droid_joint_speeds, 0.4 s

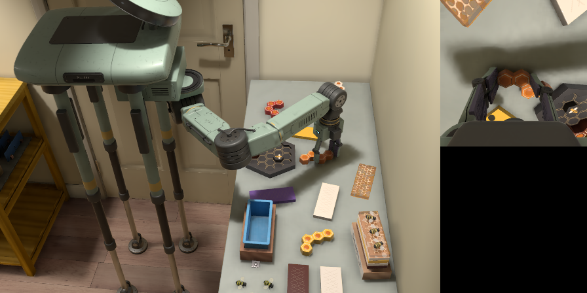R joints 65 103 -84 105 -76 93 -82, 698 -90 28, 0 0 -100, -83 -56 0, 61. Torso joints 588. Base. Camera 506 -1365 1242, -9 73 -68, 100 7 -6

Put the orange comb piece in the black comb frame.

[0.05, 0.11, 0.20, 0.06, 0.16, 0.15, -0.16, 0.53, 0.000, 0.000, 0.000, 0.000]
